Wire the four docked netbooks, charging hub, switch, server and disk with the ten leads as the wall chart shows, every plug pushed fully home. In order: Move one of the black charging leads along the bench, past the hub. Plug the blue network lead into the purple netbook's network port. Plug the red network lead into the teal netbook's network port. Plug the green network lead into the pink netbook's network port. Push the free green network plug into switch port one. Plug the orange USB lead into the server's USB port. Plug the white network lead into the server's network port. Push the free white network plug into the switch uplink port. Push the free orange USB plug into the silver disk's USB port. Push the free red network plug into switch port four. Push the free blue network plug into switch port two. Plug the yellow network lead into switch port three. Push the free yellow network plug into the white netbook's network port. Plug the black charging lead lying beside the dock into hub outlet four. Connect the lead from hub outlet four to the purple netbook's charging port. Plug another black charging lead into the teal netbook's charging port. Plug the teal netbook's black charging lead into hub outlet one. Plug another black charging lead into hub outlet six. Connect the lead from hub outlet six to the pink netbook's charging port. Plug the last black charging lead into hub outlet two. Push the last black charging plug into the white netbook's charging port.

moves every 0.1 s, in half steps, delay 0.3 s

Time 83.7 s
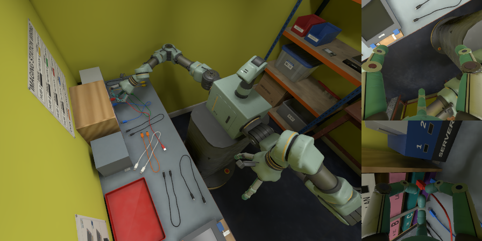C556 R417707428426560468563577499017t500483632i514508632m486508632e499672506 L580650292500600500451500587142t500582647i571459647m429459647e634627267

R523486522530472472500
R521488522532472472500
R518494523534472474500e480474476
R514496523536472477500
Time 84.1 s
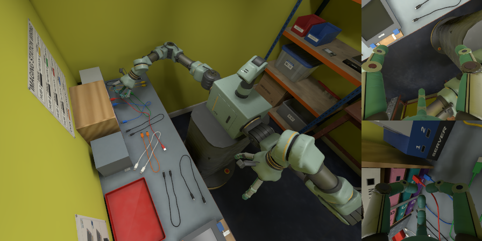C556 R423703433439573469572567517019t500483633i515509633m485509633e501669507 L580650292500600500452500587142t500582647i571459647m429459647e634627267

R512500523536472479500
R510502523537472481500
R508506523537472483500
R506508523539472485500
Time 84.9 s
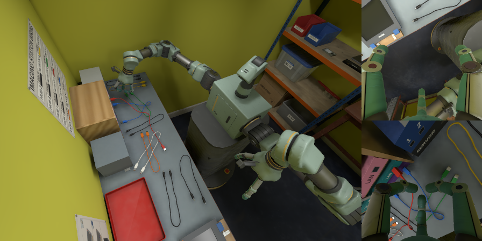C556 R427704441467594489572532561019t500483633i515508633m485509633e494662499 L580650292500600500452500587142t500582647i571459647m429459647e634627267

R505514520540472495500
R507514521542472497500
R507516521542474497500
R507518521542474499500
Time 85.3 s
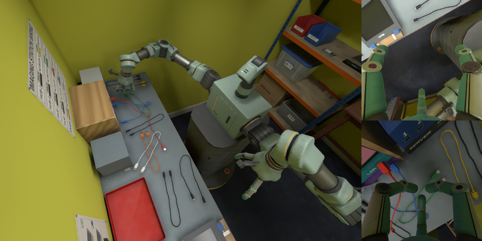C556 R428706444473596504565515575019t500483633i515508633m485509633e490658494 L580650292500600500452500587142t500582647i571459647m429459647e635627267

R507520521540474501500
R507524519540474503500
R507524517534478504500
R505524510530480504500
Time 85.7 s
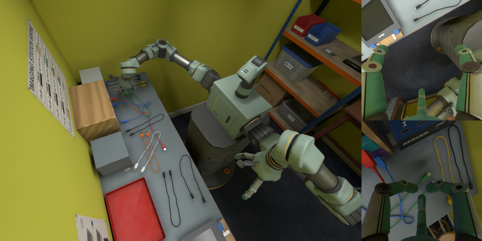C556 R428710449472593525551492586019t500483633i515508633m485509633e488656490 L580650292500600500452500587142t500582647i571459647m429459647e635627267

R504522506520486503500
R504520502512492503500
R502514502
hold
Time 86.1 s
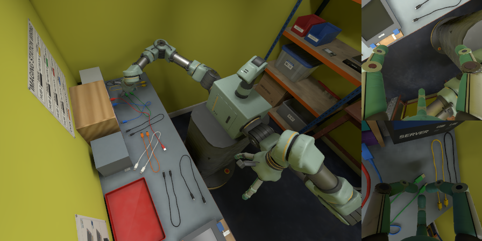C556 R429714452466586538540476589019t500483633i515508633m485509633e487655488 L580650292500600500452500587142t500582647i571459647m429459647e635627267

R502500500502500500500
R502498500
hold
hold
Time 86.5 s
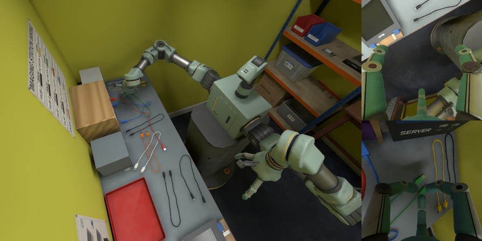C556 R429716452465584540538473589019t500483633i515508633m485509633e486656488 L580650292500600500452500587142t500582647i571459647m429459647e635627267

R497516508
R493536514500502500500
R491552517
R491556515500502502500
R495552512500502502500
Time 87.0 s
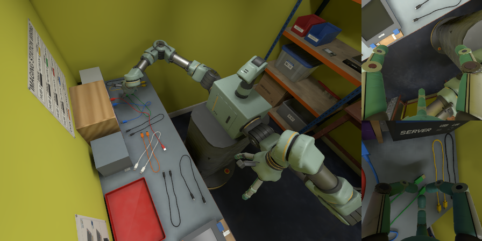C556 R429716452465584541538473588019t500483633i515508633m485509633e486656487 L580650292500600500452500587142t500582647i571459647m429459647e635627267

R497544508
R500534506
R500526502
hold
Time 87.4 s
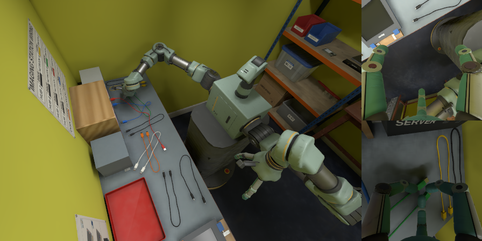C556 R427726454465584542539473588019t500483633i515508633m485509633e486661487 L580650292500600500452500587142t500582647i571459647m429459647e635627267

hold
R502508502t500503501i496498500m503497500
Rt500504501i495498500
Rt500504501i495497500m504496500
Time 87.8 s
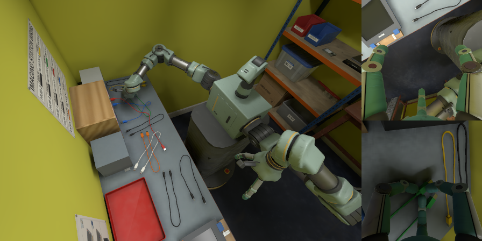C556 R427730455465584542540473588018t500483632i515508633m486510633e485663487 L580650292500600500452500587142t500582647i571459647m429459647e635627267

Rt500505500i499500500m504496500
Rt500505500m499499500
Rt500501499i498499499m501498499
Rt500502497i494497496m504496496
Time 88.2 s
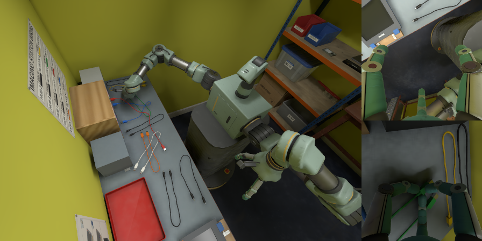C556 R427730454465584541540473588013t500487633i513508633m488508633e485663487 L580650292500600500452500587142t500582647i571459647m429459647e634627267

Rt500502497i493496496m505495496
hold
R502504504t500503498i496498499
R502502504
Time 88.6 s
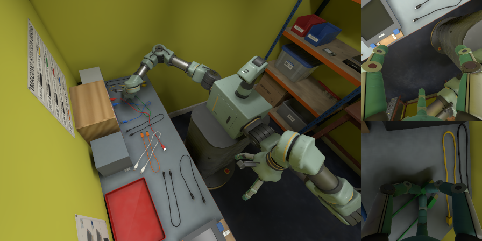C556 R427730454465584542540473588012t500489633i514508633m488509633e485663487 L580650292500600500452500587142t500582647i571459647m429459647e634627267

R502500504
R502498504i498499500
R502494504
R502490504
R502482504
R502474502i501500501m501498499
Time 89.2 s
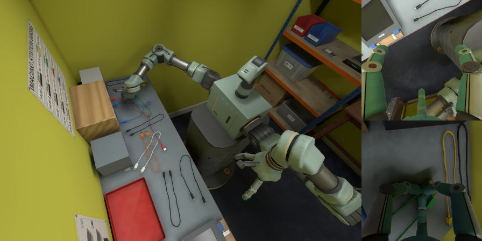C556 R427730454465584542540473588009t500488632i510506631m489507632e485663487 L580650292500600500452500587142t500582647i571459647m429459647e634627267

R502466500
R502460500t500501499i499500500m500498500
R502460500
R502462500i498499499m501499500
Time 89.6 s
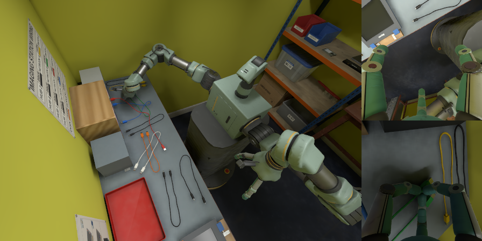C556 R427728455465584542539473588006t500490632i510506631m491506631e486662488 L580650292500600500452500587142t500582647i571459647m429459647e635627267

R502474500
R502484500t500502499m502499499
Ri499499499
hold
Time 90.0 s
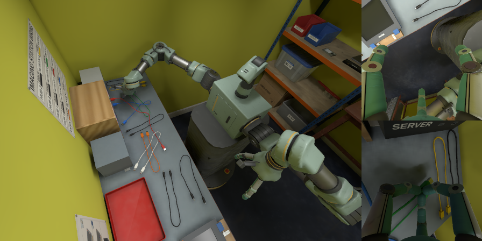C556 R427722455465584542539473588006t500489632i509505631m490506632e486660488 L580650292500600500452500587142t500582647i571459647m429459647e635627267

hold
hold
R502478500500490500500t500502499i498499499m503498498
R502460500502480502500t500505498i496497497m506496496
R504446498502468504500t500506497i494496496m507495495
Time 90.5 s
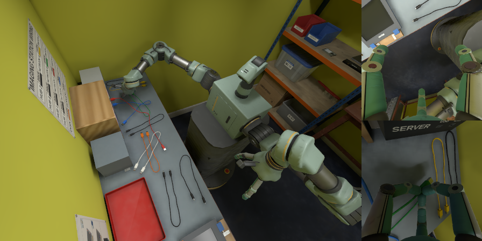C556 R427721455465584542539473588005t500490632i509505630m490506632e486659488 L580650292500600500452500587142t500582647i571459647m429459647e635627267

R506444494504460504500t500505498i497498499m506496496
R507446492504454504500t500504498i499499500m505496497
R505452488504452504500t500505497i497499499m506495495
R505456484504450506500t500506496i496498497m508494494
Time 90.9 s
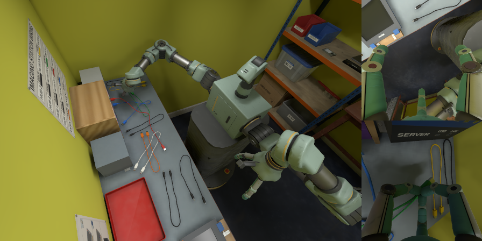C556 R427715455459583538529473592002t500491632i506503629m492506632e488657490 L580650292500600500452500587142t500582647i571459647m429459647e635627267

R507460480502450506500i495497497
R507462480502452506500
R508464478502452506500t500507496
R508466476502452506500m508493493
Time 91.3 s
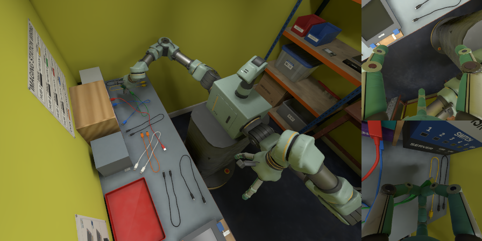C556 R427708452448581527504471596002t500491632i506504629m492507632e493656496 L580650292500600500452500587142t500582647i571459647m429459647e635627267

R508466476500450506500
R508468474500450506500
R508468474500450506500
R506468470500452506500
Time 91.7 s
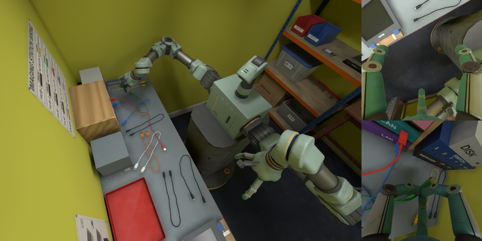C556 R428702448440579512479470593001t500491633i506504630m492507633e497657502 L580650292500600500452500587142t500582647i571459647m429459647e634627267

R502470468500452506500
R501472464498452506500
R497474464498454506500
R490482465498460504500
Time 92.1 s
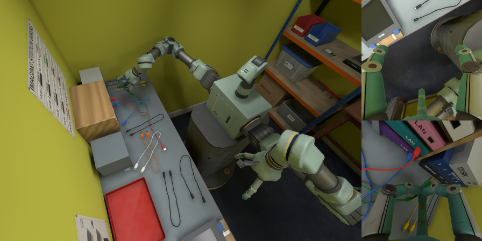C556 R429698443437577495455469584001t500491633i506504630m492507633e501660506 L580650292500600500452500587142t500582647i571459647m429459647e634627267

R486490467498466504500
R480502470498476502500
R474510474500486502500
R471516480e481488481
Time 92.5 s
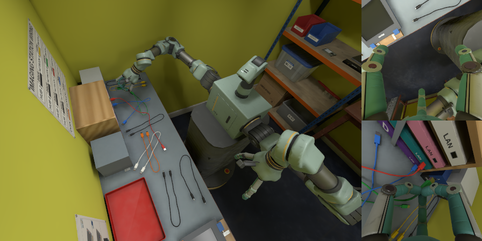C556 R427694437438576479437468570001t500491633i506504630m492507633e502660508 L580650292500600500452500587142t500582647i571459647m429459647e634627267

R475516484500496502500
R483510491
R492504495
hold
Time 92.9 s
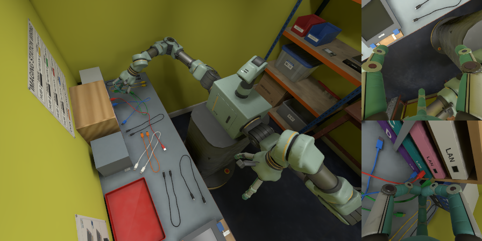C556 R423696432440575473431468565001t500491633i506504630m492507633e500660505 L580650292500600500452500587142t500582647i571459647m429459647e634627267

hold
hold
hold
hold
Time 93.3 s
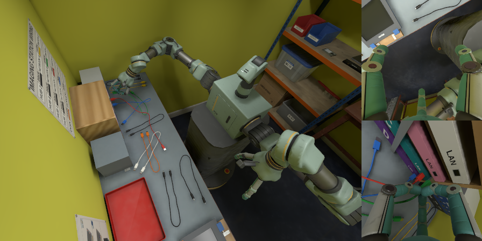C556 R421698431439575473431467564001t500491633i506504630m492507633e499659504 L580650292500600500452500587142t500582647i571459647m429459647e634627267

hold
hold
hold
hold
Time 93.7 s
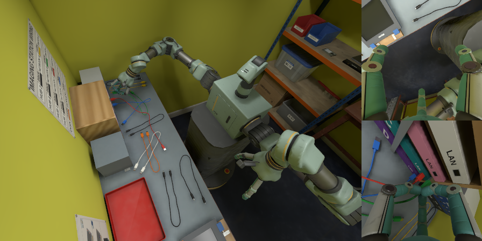C556 R421698431439575473431467564001t500491633i506504630m492507633e499659504 L580650292500600500452500587142t500582647i571459647m429459647e634627267

hold
hold
hold
hold
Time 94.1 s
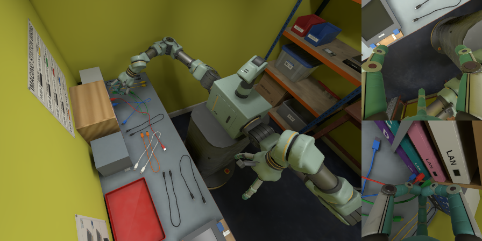C556 R421698431439575473431467564001t500491633i506504630m492507633e499659504 L580650292500600500452500587142t500582647i571459647m429459647e634627267

hold
hold
hold
hold
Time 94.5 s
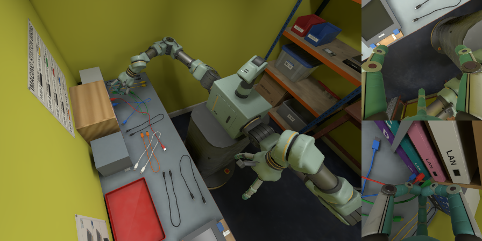C556 R421698431439575473431467564001t500491633i506504630m492507633e499659504 L580650292500600500452500587142t500582647i571459647m429459647e634627267

hold
R500496498500500496500
R498496496501500492500
R494494494503500488500
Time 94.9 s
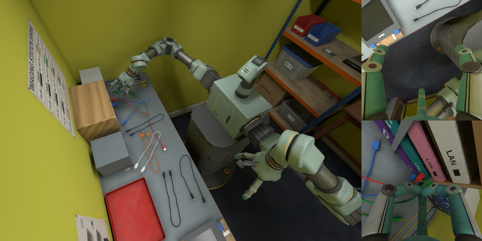C556 R421698431439575473431467564001t500491633i506504630m492507633e499659504 L580650292500600500452500587142t500582647i571459647m429459647e634627267

R492494493503498488500
R491494491503498488500
R492496493
R492496493500500494500
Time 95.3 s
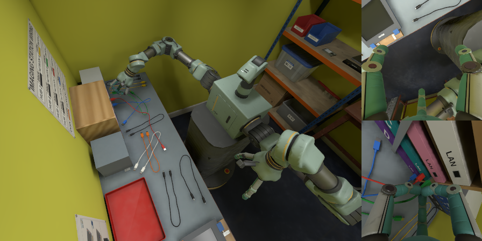C556 R421698431443577473429470564001t500491633i506504630m492507633e498658503 L580650292500600500452500587142t500582647i571459647m429459647e634627267

R494498496
R494500500
R496500500
R496500500
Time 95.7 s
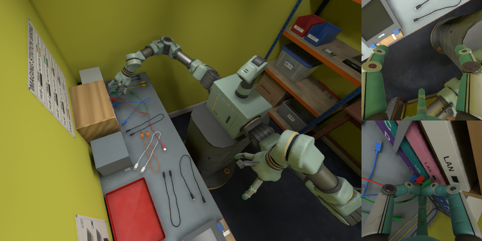C556 R419697429447580473428473563001t500491633i506504630m492507633e495656500 L580650292500600500452500587142t500582647i571459647m429459647e634627267

R494500500t500508495i494496496m510492492
Rt500509494i493495495m511492491
R492498497t500510493i492495494m512491490
R490496495
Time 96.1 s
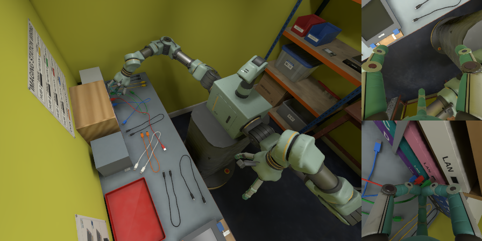C556 R418698430447581473428473564001t500491633i505503630m492507633e495656499 L580650292500600500452500587142t500582647i571459647m429459647e634627267

R486496495500500502500
R482496493i492495494
R480498493498500504500
R476498492
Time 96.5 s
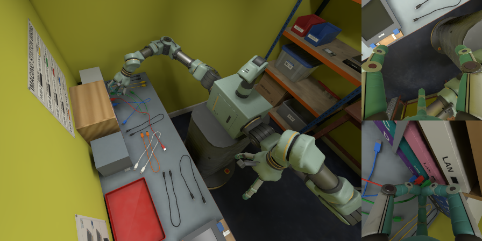C556 R418698429447581473427474564001t500491633i505503630m492506633e494656499 L580650292500600500452500587142t500582647i571459647m429459647e634627267

R473498492
R471498492
R469498492
R496502502500500502500
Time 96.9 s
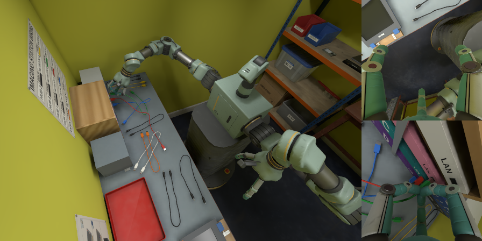C556 R418697429447580473428474564001t500489633i504502629m490504632e494656498 L581650292500600500452500588142t500582647i571459647m429459647e634627267

hold
R496504504t500512494i495498496m513495493
Rt500510494i496498497m511495493
hold
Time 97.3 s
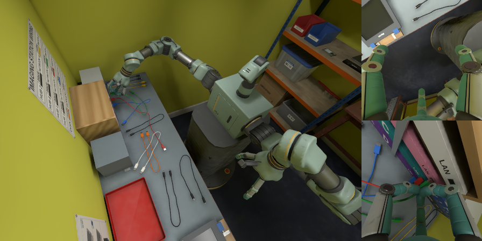C556 R418697429447580473428474564002t500488633i503501629m490503632e494656498 L581650292500600500452500587142t500582647i571459647m429459647e634627267

Rt500511493i495497495m513495492
hold
Rt500512492i494497494m514494490
R492498501502498504500
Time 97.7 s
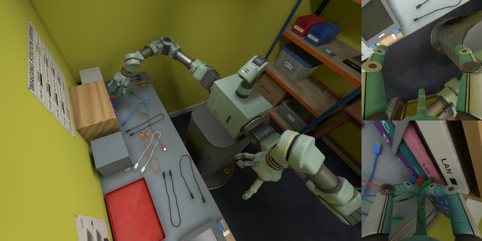C556 R418698429447580472428474564001t500489633i503502629m490504632e494656499 L580650292500600500451500587142t500582647i571459647m429459647e634627267

hold
hold
R494496500500500502500
hold
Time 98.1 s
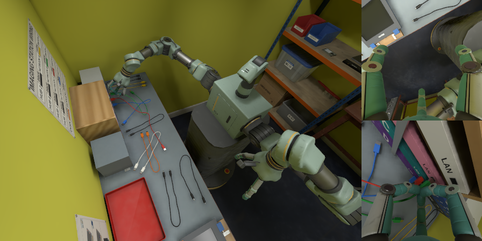C556 R418698429447580473428473564001t500489633i504502629m490504632e494656499 L580650292500600500452500587142t500582647i571459647m429459647e634627267

hold
R500498502
R506498504
R506496504504500496500
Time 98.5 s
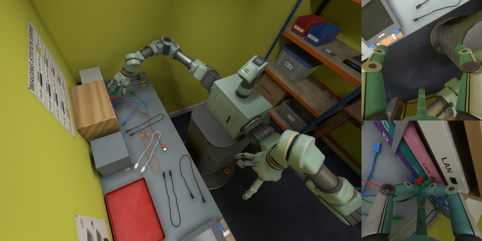C556 R418698429446580473428473563001t500490633i504502629m490504632e494657499 L580650292500600500452500587142t500582647i571459647m429459647e634627267

R506494502511502493500
R504492500515502489500t500509494i494496496m511493492
R504492500515502489500t500508495i496497497m510494493
hold
